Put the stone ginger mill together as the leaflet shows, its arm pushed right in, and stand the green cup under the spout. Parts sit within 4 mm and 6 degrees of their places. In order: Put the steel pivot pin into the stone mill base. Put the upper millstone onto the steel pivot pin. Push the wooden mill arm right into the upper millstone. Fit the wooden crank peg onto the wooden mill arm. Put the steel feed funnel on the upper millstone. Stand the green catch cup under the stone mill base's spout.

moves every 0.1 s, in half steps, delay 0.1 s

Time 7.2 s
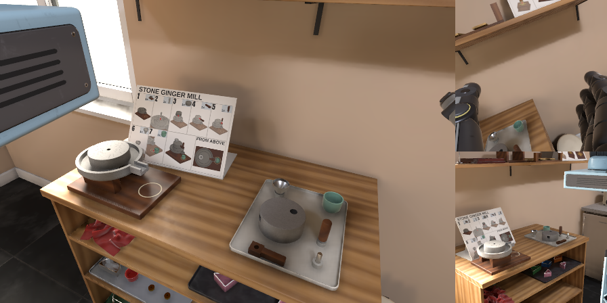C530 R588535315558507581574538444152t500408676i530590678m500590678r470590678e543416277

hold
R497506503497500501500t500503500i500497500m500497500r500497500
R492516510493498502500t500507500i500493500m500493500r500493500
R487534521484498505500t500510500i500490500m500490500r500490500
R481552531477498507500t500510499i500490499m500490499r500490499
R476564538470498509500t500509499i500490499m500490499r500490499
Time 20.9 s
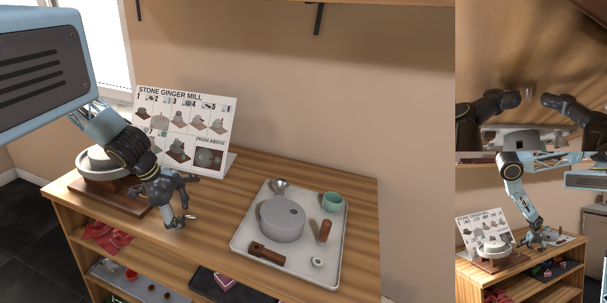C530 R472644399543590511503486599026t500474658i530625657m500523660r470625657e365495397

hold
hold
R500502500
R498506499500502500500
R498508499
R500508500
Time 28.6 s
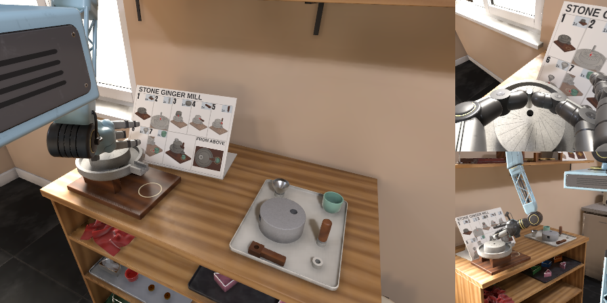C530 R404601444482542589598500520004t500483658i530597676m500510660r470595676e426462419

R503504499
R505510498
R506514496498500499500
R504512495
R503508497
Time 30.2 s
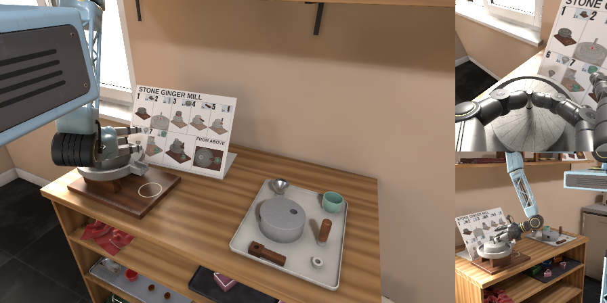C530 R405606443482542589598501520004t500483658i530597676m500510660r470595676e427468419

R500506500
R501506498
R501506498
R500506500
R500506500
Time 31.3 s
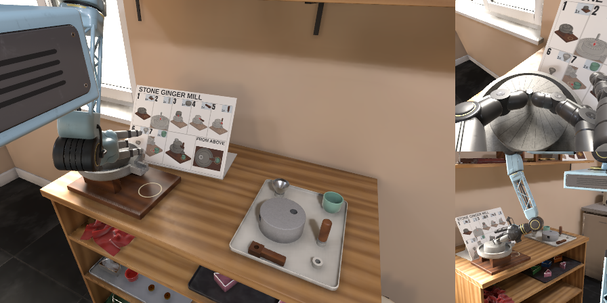C530 R405609442482542589598501520004t500483658i530597676m500511660r470595676e427470419

Rt500499500i500501500m500501500
Ri500501500
Rt500498500m500502500
Rt500496500i500511494m500506500r500512494
Rt500493500i500516491m500509500r500517491
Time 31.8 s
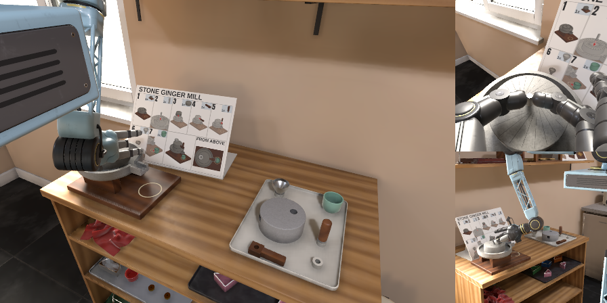C530 R405609442482542589598501520007t500482658i530598676m500512660r470595676e427470419

Rt500493500i500516490m500510500r500517490
Rt500496500i500511492r500516489
Ri500506495r500513490
Ri500507494m500501500r500510492
Ri500506495r500506495
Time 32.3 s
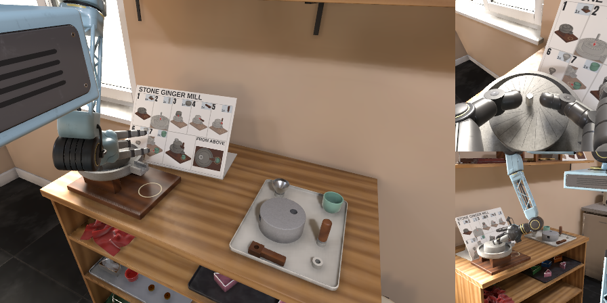C530 R405609442482542589598501520024t500475658i530613666m500522660r470620661e427470419

hold
Ri500506495
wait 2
R500482500t500497500i500505496m500503500
R503462499t500493500i500505496m500507500
R515444494496510501500t500490501i500505496m500510500e508440494
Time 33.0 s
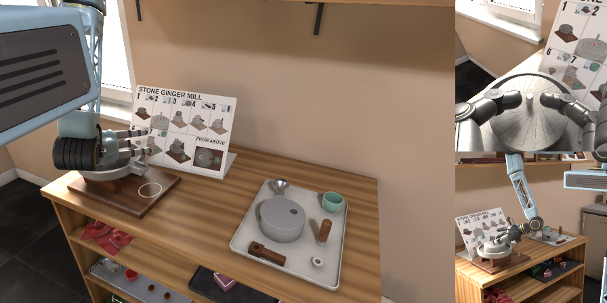C530 R405607442482542589598501520025t500475658i530617664m500523660r470624657e427469419

R528440486494520500500t500489503i500505495m500511503e513430494
R539454484490530499500t500488508i500504496m500511508e515440493
R546476482488534498500t500489512i500504496m500511512
R551492482487536500500t500488515i500503497m500507513
R551500482489538501500t500488511m500511510
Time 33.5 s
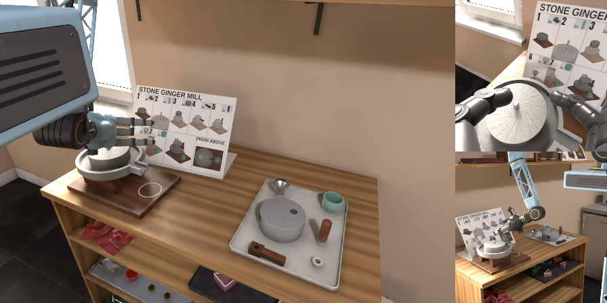C530 R413596439499548588600501501057t500459665i530620661m500540668r470624657e431454418

R551506480489538501500t500488506m500511505
R551508482487538502500t500489502i500503497m500512502
R551510482486538504500t500489499i500503497m500512500
R551510482488538504500t500489499i500503497m500512500
R550510483488538504500t500489499i500503497m500512500
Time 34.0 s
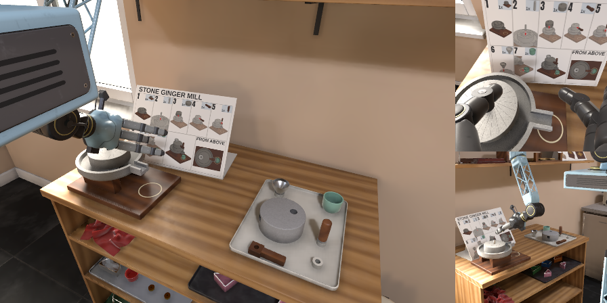C530 R427597434526558577594501467093t500441677i530618663m500556678r470624657e440451417

R552508484488538504500t500489500m500511500
R552510484489536507500t500488500m500511500
R553510482489536507500t500488500m500511500
R555510483489538507500t500489500i500506495m500511500
R552510484491538508500t500491501m500511500
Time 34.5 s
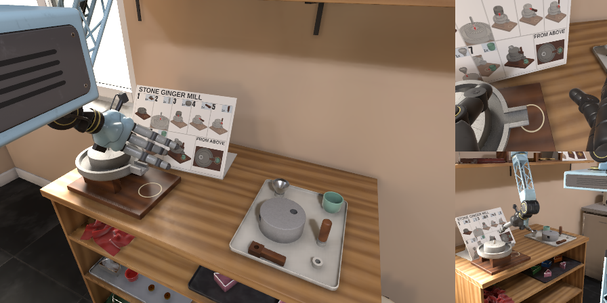C530 R442600429546566559578501437127t500424676i530616665m500574678r470624657e452449416

R552510484490536509500t500490501m500511500
R555510483492536510500t500492501i500505496m500509500
R555508483492536510500t500494500i500505496
R553510482492536510500t500495499i500505496
R553510482494538511500i500504496
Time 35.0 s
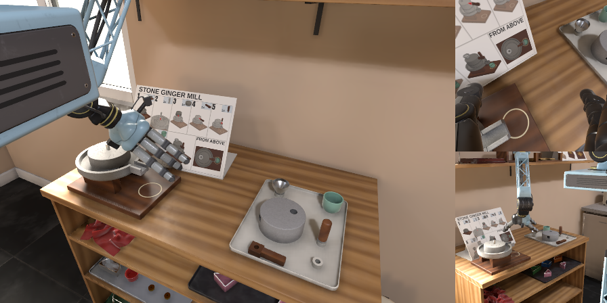C530 R456603424557574536552501415152t500410677i530621661m500591678r470624657e466447412

R555510483494538511500
R556508485495536513500i500503497
R555510483495536513500
R555510481496536511500
R555510481498536512500i500504496
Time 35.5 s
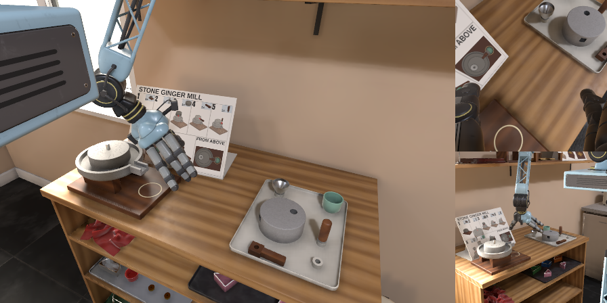C530 R470606419557582512520501402152t500407676i530622660m500591678r470624657e482445406

R556510483500536513500
R557510482500536513500
R555510481500536513500i500504496
R555510483502536513500
R555510481502536513500
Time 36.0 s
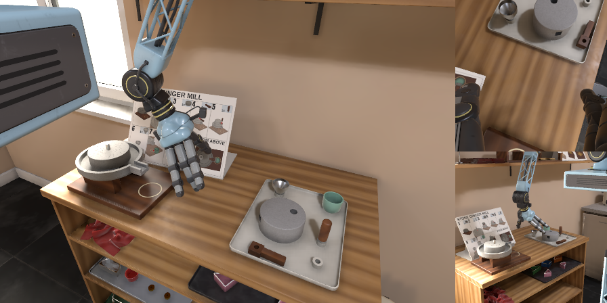C530 R485608414548587494486501401152t500407676i530622660m500591678r470624657e499444397

R558510480502538511500
R558510480504538512500
R555510481506536513500e568506443
R556510479506536513500
R556510479507536511500
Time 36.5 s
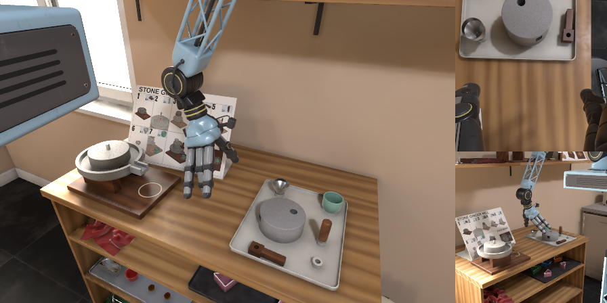C530 R499611409534592483453501412152t500407676i530622660m500591678r470624657e516445384

R555510481508536509500
R555510481508536509500
R556510479509536510500
R557510477509536510500
R556510479510536508500
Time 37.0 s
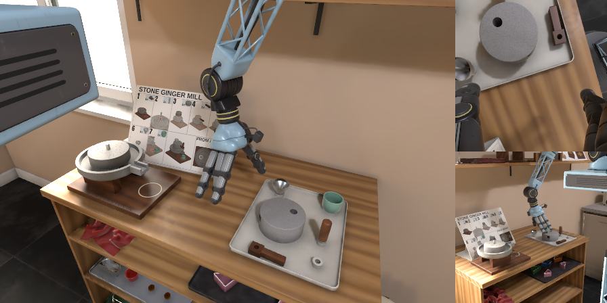C530 R515615403517597480424501435152t500407676i530622660m500591678r470624657e533447366

R556510479510536508500
R554512478511536506500e544512433
R555512477513536506500
R555512477513536505500
R556510479511536504500
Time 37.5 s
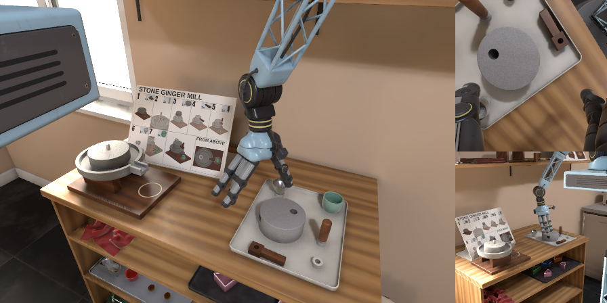C530 R530618398505599486407500464152t500407676i530622660m500591678r470624657e544449349

R551510480511534504500
R547508480512532502500
R537506485510524501500
R524504491506516500500
R512504496
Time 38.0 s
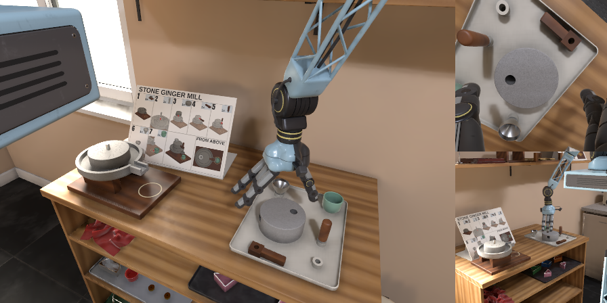C530 R542620393500600494401500490152t500407676i530622660m500591678r470624657e549451338

hold
R500500500500500500500
hold
Ri500503498
Ri500498502r500496504
Ri500489508r500485511
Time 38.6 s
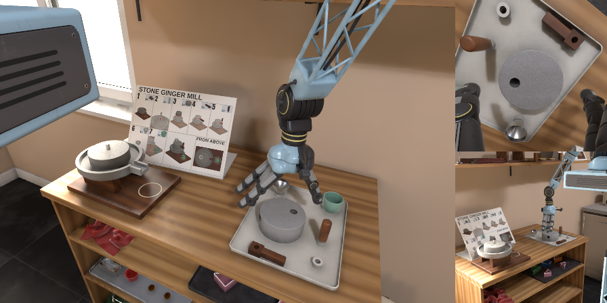C530 R543620393500600495400500493152t500407676i530623659m500591678r470624657e549451337

Ri500478515r500479515
Ri500472516r500475515
Ri500479511r500486507
Rr500496501
Rr500503497
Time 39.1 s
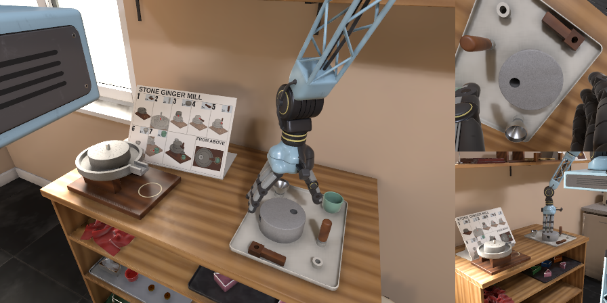C530 R543620393500600495400500493152t500407676i530592677m500591678r470589680e549451337

hold
Rr500506496
R502506501500498500500r500506496
R504516501500496500500i500499500r500506496
R504536501r500506496
R504552501r500506496
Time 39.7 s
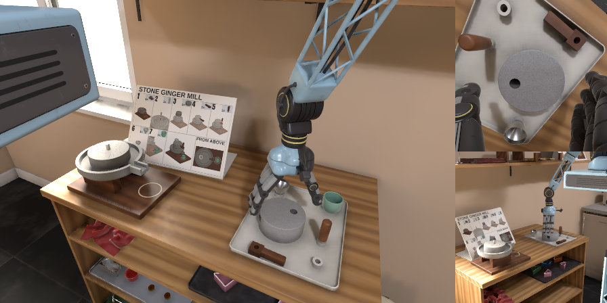C530 R544623393500600495400500492152t500407676i530591678m500591678r470589681e550453337

R502556501r500506496
R500548500r500506496
R498534499r500506496
R500520500r500506496
R500510500r500506496
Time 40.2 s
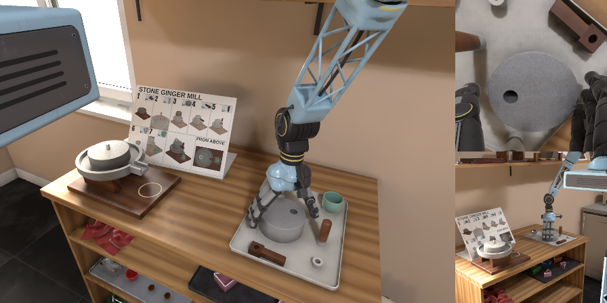C530 R544635393500600495400500492152t500407676i530590678m500591678r470589681e550463341

Rr500506496
Rr500506496
Rr500506496
Rt500502500i500498500m500498500r500500497
Rt500505500i500495500m500495500r500497497
Ri500495500
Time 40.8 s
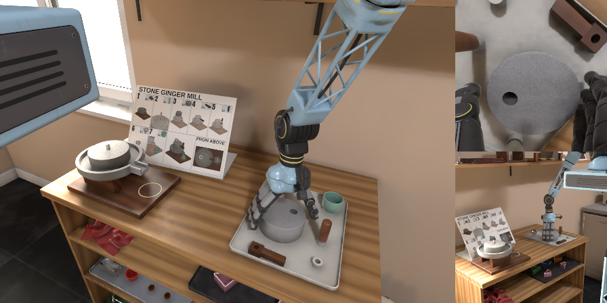C530 R544636393500600495400500492152t500409676i530589678m500589678r470587681e550464341

Rt500503500i500495500m500496500
Rt500503499i500495500m500496500r500498499
Rt500503500i500495500m500496500r500496500
Rt500503500i500496500m500496500r500495500
Rt500503500i500496500m500497500r500496500
Rt500503500i500496500m500497500r500496500
Rt500503499i500496499m500497499r500496499
Rt500503499i500496499m500497499r500496499
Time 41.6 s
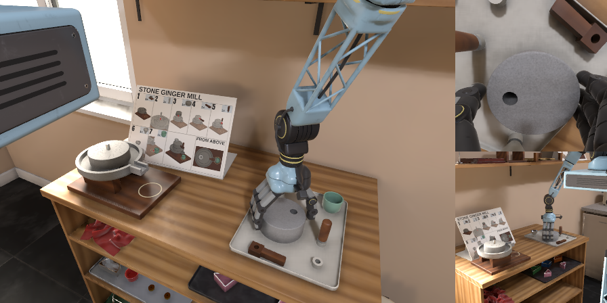C530 R544636393500600495400500492138t500418677i530576678m500578679r470577678e550464341

Rt500503500i500496500m500496500r500496500
Rt500504500i500494500m500495500r500494500
Rt500504500i500494500m500499500r500494500
Rt500505500i500494500r500495500
Ri500500501r500494500
Rt500504499i500501500r500499500
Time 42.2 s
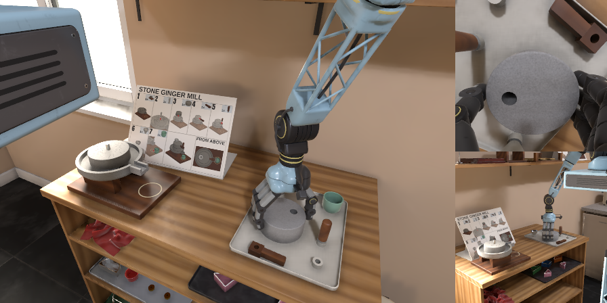C530 R544636393500600495400500492129t500424676i530569678m500576678r470569678e550464341

Rt500504499
Rt500505501i500495501m500495501r500495501
Rt500518502i500487501m500488502r500487501
Rt500531501i500480501m500481502r500480501
R500500500t500534501i500480501m500480502r500479501
Rt500535500i500479501m500479502r500478501
Rm500480502
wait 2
R500490500
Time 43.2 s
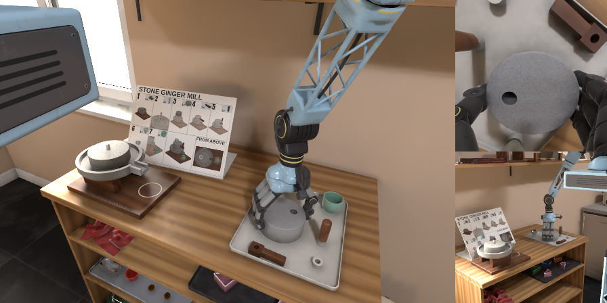C530 R544635393500600495400500491122t500428676i530568678m500573678r470567678e550464341

R500480500
R500468500
R499454502e500462487
R494438504500496500500e499450485
R485418506500492500500e496442488
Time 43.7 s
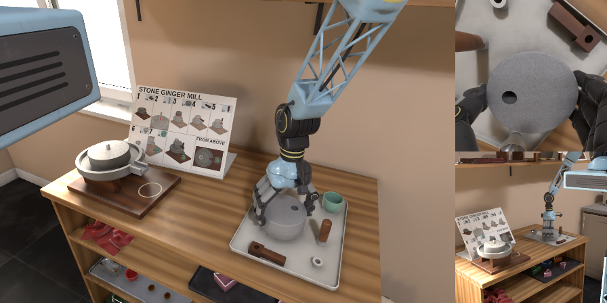C530 R544629393500600495400500491121t500427676i530568678m500571678r470566678e550458339

R462420512500480500500e489440502
R438434519500468500500e480448521
R423454522500462500500e475464536
R424462525500460500500e473474541
R425468523499462502500e476480538
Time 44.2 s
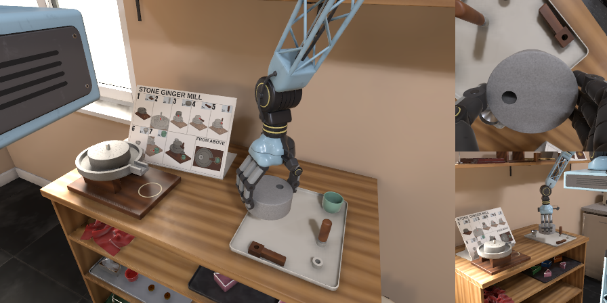C530 R531616398502600496406501467121t500427676i530567678m500571678r470566678e546447343

R425470523499462502500e472484543
R425472523499462502500
R424474525500460500500
R423476522500462500500
R425476523499462502500
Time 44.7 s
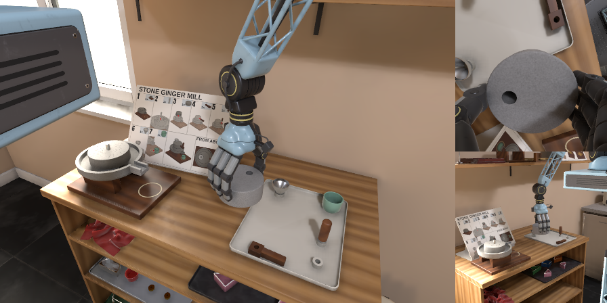C530 R509611405504600497426501433121t500427676i530567678m500571678r470566678e537442357

R425474523499462502500
R426474523500462500500
R425474523500462500500
R425476523499462502500e468486538
R423476522499462502500e466488537
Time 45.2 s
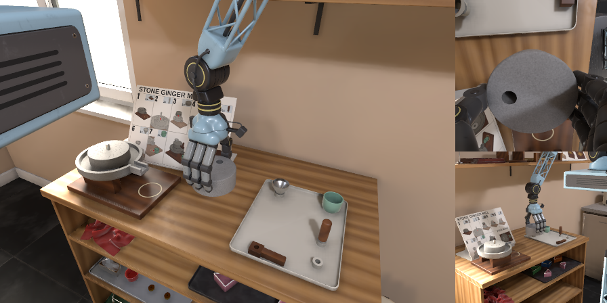C530 R491608410504600498451500413121t500427676i530567678m500571678r470566678e530440366

R425476523500462500500e464486538
R425474523500462500500e459486539
R425474523500462500500e457486540
R425474521500460500500e457486538
R425474523500460500500e455486538
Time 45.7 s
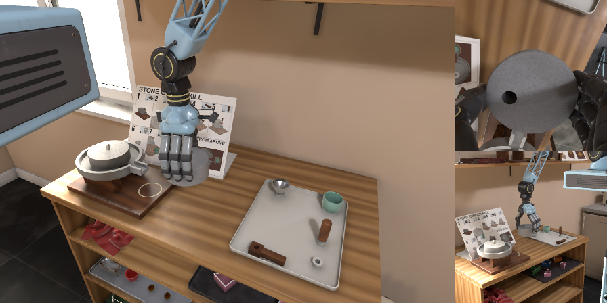C530 R469604417505600500490500401121t500427676i530567678m500571678r470566678e518438380

R425474523500462500500e453488537
R424474525500462500500e454486535
R426474523500462500500e452488534
R426474523499462502500e453498532
R425474523499462502500e454498531
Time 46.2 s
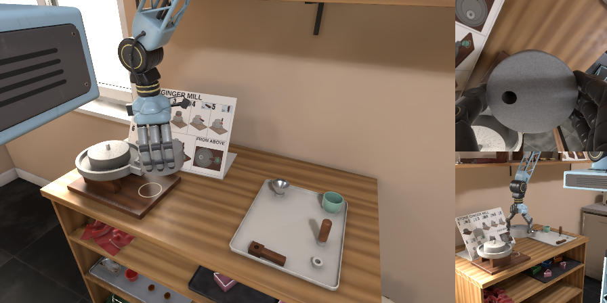C530 R449600423505600501526500403121t500427676i530567678m500571678r470566678e506437390

R426474523500462500500e449496531
R425474521500462500500e447496530
R425474523502462501500e448496529
R427474521502462501500e449498527
R427474521500462500500e451498525
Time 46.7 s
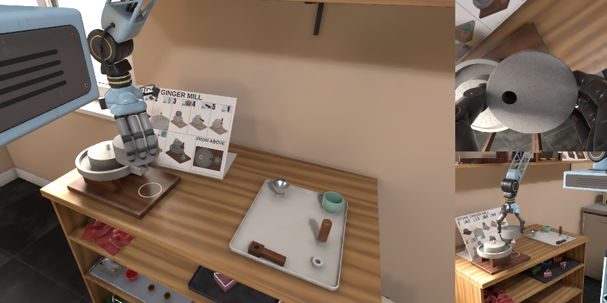C530 R431597429504600503555500417121t500427676i530567678m500571678r470566678e496437396

R426474523499460502500e452500524
R425474523501460503500
R427476521502462501500
R430478520500464500500
R441484518500470500500
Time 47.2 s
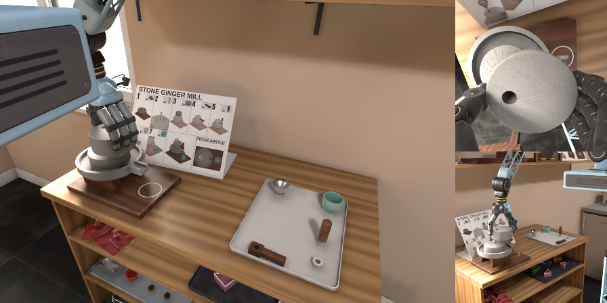C530 R411593435503600504581500442121t500427676i530567678m500571678r470566678e483438403

R452488515500476500500
R468492508502484501500
R480494504502490501500
R494494500
R498490499
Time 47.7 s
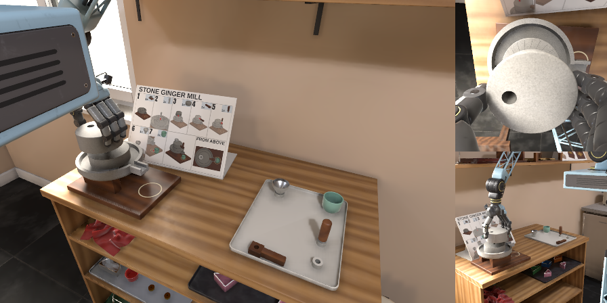C530 R401594438502600504590500457121t500427676i530567678m500571678r470566678e475441407

hold
hold
hold
R501488498500498500500
R502488501
R504490508501500498500
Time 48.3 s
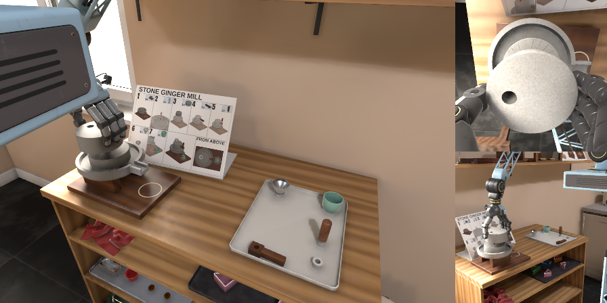C530 R401594438502600504591500458121t500427676i530567678m500571678r470566678e475441407

R505494516503502499500
R507502522503504497500
R506510519
R503518510
R502518501
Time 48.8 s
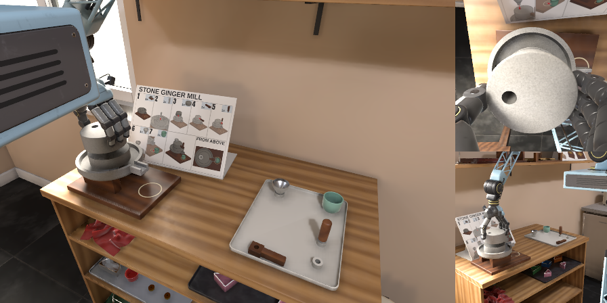C530 R403598443504600505590499456121t500427676i530567678m500571678r470566678e474445409

R501510498
R499502497
R499500497
R499496497
R499496497
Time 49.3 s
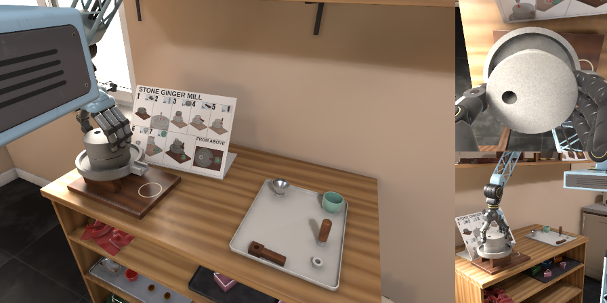C530 R403602443503600506590500456121t500427676i530568678m500571678r470567678e473447410

hold
hold
Rt500506504i500502502m500501502r500502502
Rt500513505i500499502m500497503r500500502
Rt500513506i500497503m500493504r500497503
Rt500513505i500497503m500493504r500497503
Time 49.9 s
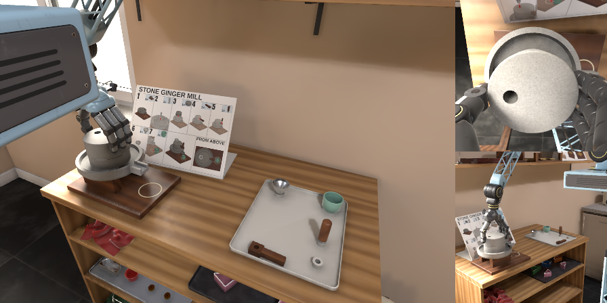C530 R403602443503600506590500456124t500428678i530571680m500575679r470570680e473447410

Rt500514505i500498503m500494504r500497503
Rt500512505i500501502m500497503r500501502
Rt500508504i500507500m500502501r500506500
hold
Rt500478492i500515495m500512495r500515496
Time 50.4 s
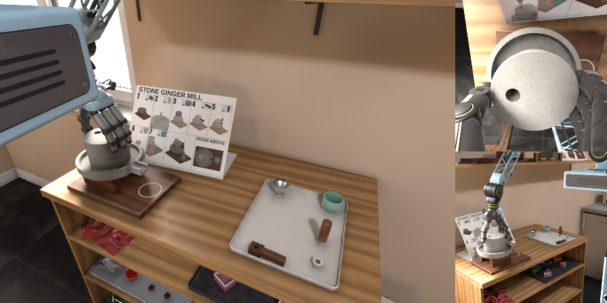C530 R402601443503600507590500456129t500428682i530576682m500581681r470574682e473446410

Rt500471488i500512496m500512494
R505516498t500472488i500508498m500512495r500509498
Rt500484493m500502499r500503499
Rt500499500m500497501
Rt500506504m500496502r500501500
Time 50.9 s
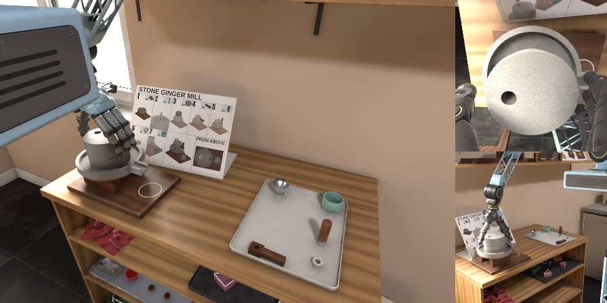C530 R403603443504600506590499456152t500401672i530589679m500593676r470588679e473448410

Rt500508504i500500499
R500490500t500509502i500498499m500495500r500498499
R498476499t500510501i500495499m500492500r500493499
R501452498t500511501i500492500m500490500r500491500e515468486
R504426495500496500500t500511500i500491500m500490500r500490500
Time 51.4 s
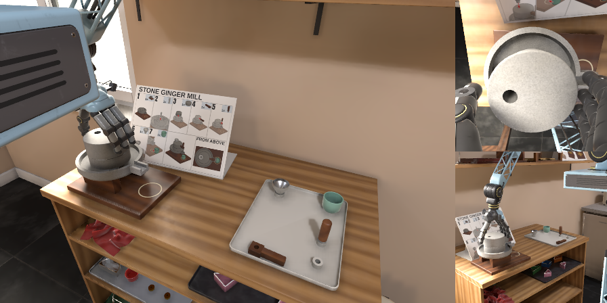C530 R403601443504600506590499456149t500412676i530586678m500584678r470584678e473446410

R527422484500488500500t500510500i500490500m500490500r500490500
R559442465497476501500t500507500i500490500m500490500r500489500
R585472449496468501500t500506500i500490500m500489500r500489500
R596496442496464501500t500506500i500489500m500489500r500489500
R594514441496464499500t500507500i500489500m500489500r500489500
